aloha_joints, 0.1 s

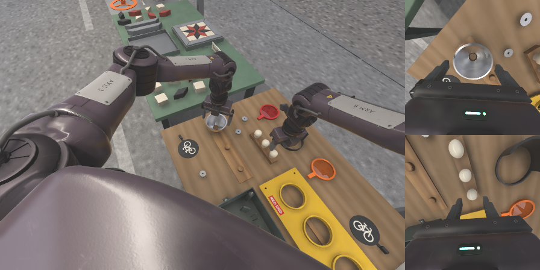R joints 87 8 -121 60 -60 12 -75, 568 -79 107, 0 0 -100, 65 -76 0, 48. L joints 76 24 -100 54 -70 -1 -51, 585 210 92, 0 1 -100, 15 -99 -1, 110. Torso joints 850. Base. Camera 118 34 746, 47 25 -85, 47 -88 0
[1.326, 0.421, -1.751, 0.942, -1.216, -0.025, -0.887, 1.00, 1.514, 0.141, -2.109, 1.044, -1.056, 0.206, -1.309, 0.44, 0.850, 0.000, 0.000, 0.000]

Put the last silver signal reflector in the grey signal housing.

[1.298, 0.393, -1.764, 0.886, -1.184, -0.017, -0.917, 0.86, 1.481, 0.162, -2.039, 1.030, -1.103, 0.154, -1.077, 0.44, 0.850, 0.000, 0.000, 0.000]
